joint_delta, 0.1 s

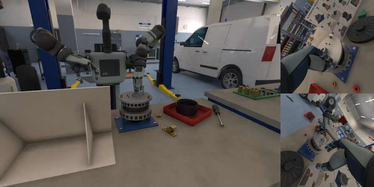R joints 135 35 43 77 8 -62 -83, 551 -140 242, 3 21 -98, 11 97 22, 53, tips 13 7 104, 20 72 105, 6 72 106, -8 34 55. L joints 146 26 45 114 36 -6 -27, 505 90 163, 0 -1 -100, -91 41 0, 4, tips 14 -29 105, 18 -45 106, 3 -46 105, -11 -39 102. Torso joints 621. Base. Camera 1193 -116 384, -90 30 -33, 31 95 1

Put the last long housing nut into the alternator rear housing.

R500499500500500500500501t500500500i500500500m500500500r500500499 L499501499498500499498501t499500499i499499500m500498500r500499500 B500500500
